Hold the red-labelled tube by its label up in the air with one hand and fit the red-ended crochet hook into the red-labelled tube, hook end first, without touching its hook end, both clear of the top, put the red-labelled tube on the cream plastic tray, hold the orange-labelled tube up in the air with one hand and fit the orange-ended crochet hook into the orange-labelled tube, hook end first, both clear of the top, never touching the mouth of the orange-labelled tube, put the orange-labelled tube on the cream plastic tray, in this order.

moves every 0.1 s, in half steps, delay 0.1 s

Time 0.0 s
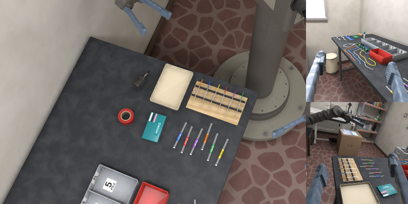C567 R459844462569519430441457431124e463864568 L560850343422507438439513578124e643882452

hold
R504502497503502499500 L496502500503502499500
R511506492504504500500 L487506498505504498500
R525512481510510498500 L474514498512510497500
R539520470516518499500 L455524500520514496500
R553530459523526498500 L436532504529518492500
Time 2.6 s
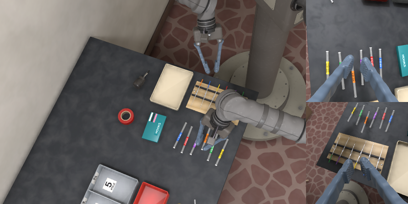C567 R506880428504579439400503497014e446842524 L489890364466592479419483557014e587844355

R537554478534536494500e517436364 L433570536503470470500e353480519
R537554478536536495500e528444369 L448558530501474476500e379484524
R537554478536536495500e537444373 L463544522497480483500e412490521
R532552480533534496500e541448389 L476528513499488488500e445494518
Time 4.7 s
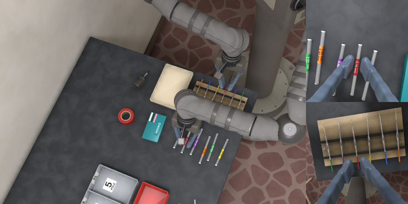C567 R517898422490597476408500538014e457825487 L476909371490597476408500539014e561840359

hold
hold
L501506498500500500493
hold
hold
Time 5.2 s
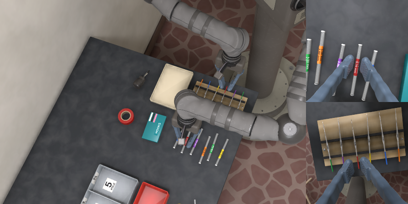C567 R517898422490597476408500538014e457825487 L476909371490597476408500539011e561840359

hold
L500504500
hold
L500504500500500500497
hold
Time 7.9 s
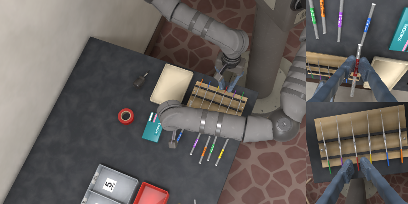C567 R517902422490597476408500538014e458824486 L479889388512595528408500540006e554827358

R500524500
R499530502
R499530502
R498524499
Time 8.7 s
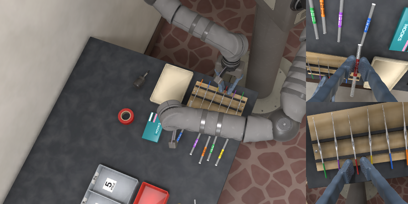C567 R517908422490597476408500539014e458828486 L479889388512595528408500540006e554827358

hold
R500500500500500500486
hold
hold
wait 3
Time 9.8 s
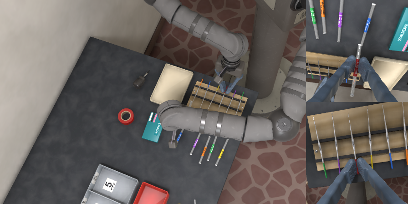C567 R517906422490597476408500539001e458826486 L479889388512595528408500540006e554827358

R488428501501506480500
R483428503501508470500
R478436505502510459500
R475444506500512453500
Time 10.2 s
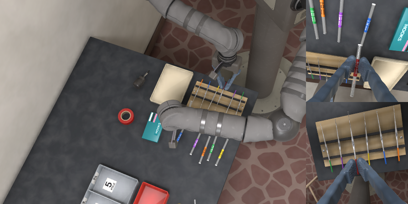C567 R515895422500597477410510543001e452824494 L479889388512595528408500540006e554827358

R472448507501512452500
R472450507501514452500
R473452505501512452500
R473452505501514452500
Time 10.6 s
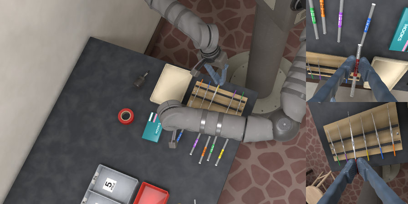C567 R511887423524594477419532549001e447830508 L479889388512595528408500540006e554827358

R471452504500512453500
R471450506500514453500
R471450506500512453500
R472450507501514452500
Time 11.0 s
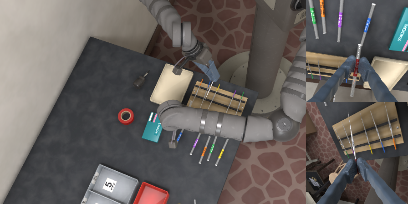C567 R506879424546585475434551555001e445835518 L479889388512595528408500540006e554827358

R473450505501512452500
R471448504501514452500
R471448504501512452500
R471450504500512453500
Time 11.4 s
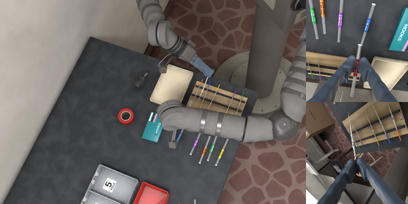C567 R502870425565570472454566560001e445840525 L479889388512595528408500540006e554827358

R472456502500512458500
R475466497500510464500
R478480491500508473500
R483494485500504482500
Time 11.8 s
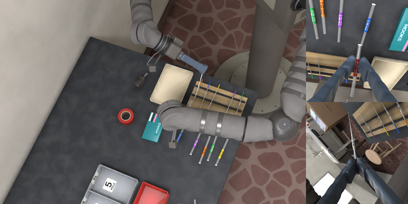C567 R497864425578554468475574562001e446844528 L479889388512595528408500540006e554827358

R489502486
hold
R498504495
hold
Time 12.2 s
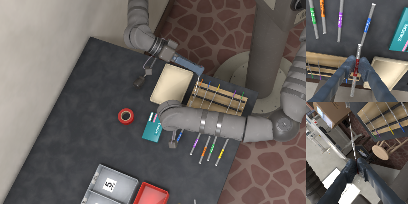C567 R495863423580549467480575563001e447845527 L479889388512595528408500540006e554827358

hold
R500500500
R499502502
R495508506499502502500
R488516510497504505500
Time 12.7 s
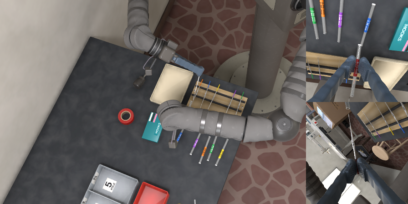C567 R495864423580550467479575563001e447845527 L479889388512595528408500540006e554827358

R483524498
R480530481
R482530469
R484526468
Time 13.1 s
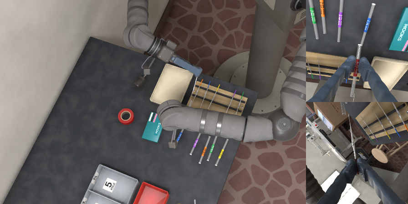C567 R493868422579551465479575562001e448846526 L479889388512595528408500540006e554827358

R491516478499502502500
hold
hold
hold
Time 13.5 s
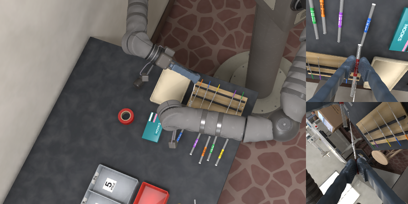C567 R491870418578551465479576562001e448846524 L479889388512595528408500540006e554827358

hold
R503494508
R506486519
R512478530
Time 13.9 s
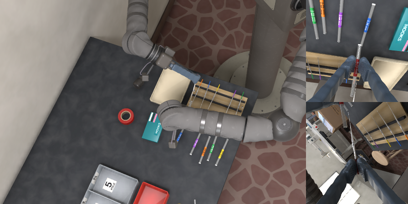C567 R492870419578551464479575562001e448846525 L479889388512595528408500540006e554827358

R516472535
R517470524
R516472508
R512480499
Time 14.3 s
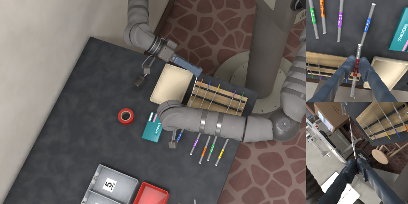C567 R494865423578551464479576562001e447846529 L479889388512595528408500540006e554827358

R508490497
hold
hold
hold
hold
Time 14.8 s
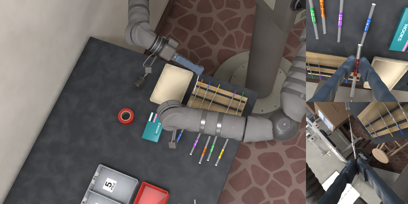C567 R495864423578551464479576562001e447845529 L479889388512595528408500540006e554827358

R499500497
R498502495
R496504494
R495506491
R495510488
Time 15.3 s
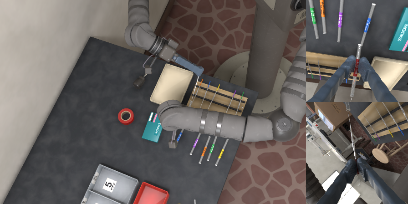C567 R495864422578551464479576562001e447845528 L479889388512595528408500540006e554827358

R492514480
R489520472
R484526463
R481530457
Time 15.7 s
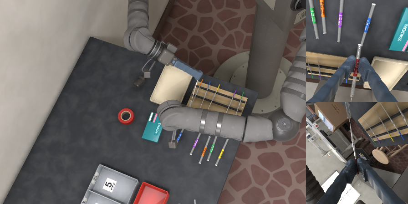C567 R493867418579551465479576562001e448845524 L479889388512595528408500540006e554827358

R478534454
R479534452
R481534453
R482530455
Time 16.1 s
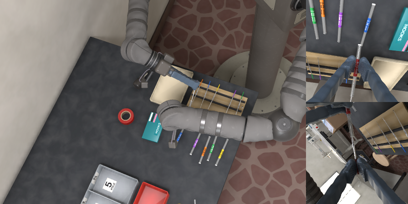C567 R490873411579551465479576562001e450845516 L479889388512595528408500540006e554827358

R484526463
R488520474
R492512485
R497504492500500500510
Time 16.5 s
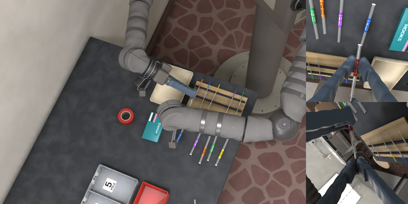C567 R488876406578551465479576562001e451845511 L479889388512595528408500540006e554827358

R499502497500500500508
hold
R500500500
hold
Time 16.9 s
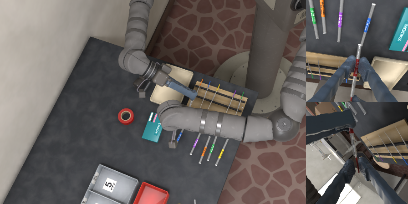C567 R488876405578551465479576562014e451845511 L479889388512595528408500540006e554827358

hold
hold
hold
R505494509
R510488520
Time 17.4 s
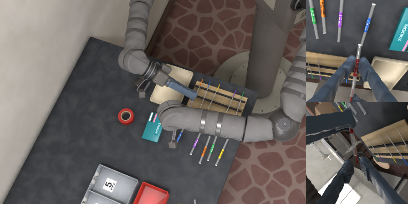C567 R488876405578551465479576562014e451845511 L479889388512595528408500540006e554827358

R521488539500498509500
R532494553500496518500
R541508562499492529500
R547522563500490536500
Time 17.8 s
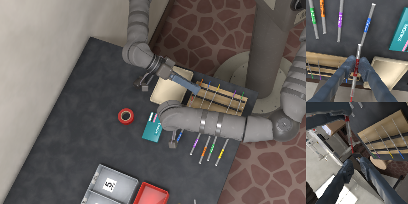C567 R492875413574557466472574562014e449845518 L479889388512595528408500540006e554827358

R550534562501488543500e486488538
R553540559502486546500 L499500502
R552542559501486547500 L496502509497502501500
R550542558500486547500 L489502519494504504500
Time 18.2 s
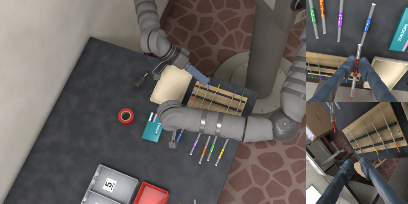C567 R500881423560574470450564559014e446842524 L479889389512595528408500540006e553828358

R547542559500488547500 L479506539485506508500
R550542558500488547500 L468508556479508512500
R550542558501488547500 L456510576470512516500
R548540557501486547500 L447512590466514519500
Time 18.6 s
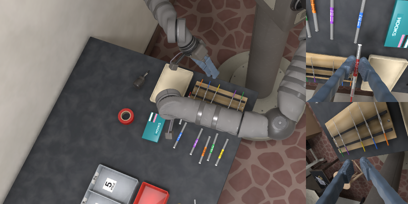C567 R508888432540588473432548555014e445838524 L474890396508598518410499544006e549828360

R548540557501486547500 L442512601463514522500
R548540557502486546500 L440512604462514524500
R543536552501488543500 L439518606461516525500e413484564
R538530545502490537500 L440526604462516524500e408466571
